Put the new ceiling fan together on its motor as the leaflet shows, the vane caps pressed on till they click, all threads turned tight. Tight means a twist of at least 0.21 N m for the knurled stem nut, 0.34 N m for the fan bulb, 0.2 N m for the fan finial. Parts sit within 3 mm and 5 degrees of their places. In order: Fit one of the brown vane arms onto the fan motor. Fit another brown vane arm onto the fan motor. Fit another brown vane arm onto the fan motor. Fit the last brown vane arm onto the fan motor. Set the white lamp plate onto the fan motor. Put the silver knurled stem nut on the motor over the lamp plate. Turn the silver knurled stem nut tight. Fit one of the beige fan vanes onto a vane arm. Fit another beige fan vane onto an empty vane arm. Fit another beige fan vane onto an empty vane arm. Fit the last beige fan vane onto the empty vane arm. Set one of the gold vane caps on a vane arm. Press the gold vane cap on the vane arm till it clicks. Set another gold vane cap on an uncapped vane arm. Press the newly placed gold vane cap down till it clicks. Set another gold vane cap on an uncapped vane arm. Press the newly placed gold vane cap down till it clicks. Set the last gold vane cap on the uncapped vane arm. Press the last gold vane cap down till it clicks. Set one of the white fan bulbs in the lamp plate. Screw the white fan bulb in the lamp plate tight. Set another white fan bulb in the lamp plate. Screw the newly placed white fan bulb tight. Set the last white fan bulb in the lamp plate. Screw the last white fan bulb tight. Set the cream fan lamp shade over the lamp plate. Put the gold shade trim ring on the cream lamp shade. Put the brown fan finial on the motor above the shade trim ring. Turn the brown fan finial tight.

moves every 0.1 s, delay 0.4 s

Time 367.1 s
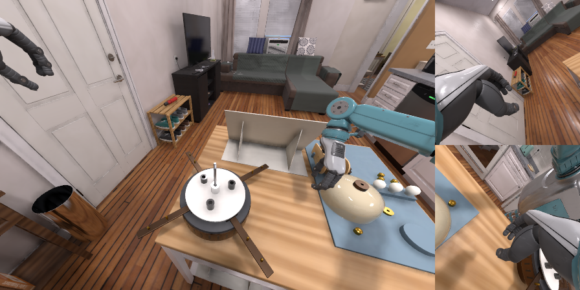C540 R581596325485599505474501404034t515522624i521571625m504571626e614542282 L403520332498594534506534406033t515477624i521429625m504429625e371527246 E500539

B480460510
B477457511
B475453511
B474449512
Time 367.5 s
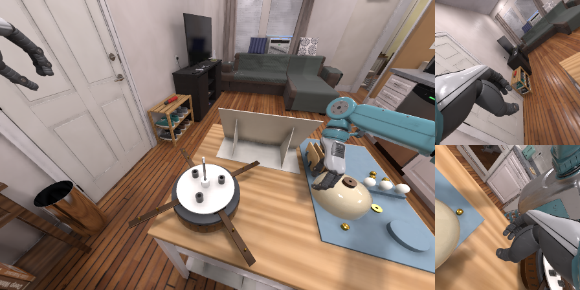C540 R581596325485599505474501404034t515522624i521571625m504571626e613542282 L403520332498594534506534406033t515477624i521429625m504429625e370527247 E500539

B473446513
B471443514
B469441514
B469439515
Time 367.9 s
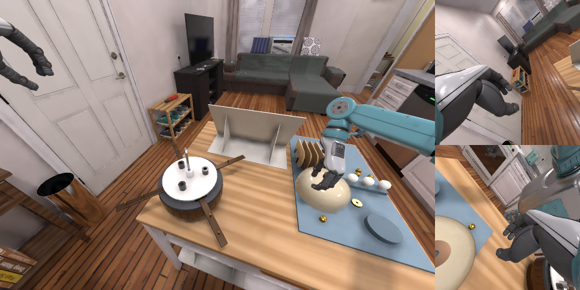C540 R581596325485599505474501404034t515522624i521571625m504571626e616542281 L403520332498594534506534406033t515477624i521429625m504429625e373527245 E500539

B468437515
B468436515
B467436515
B467437515
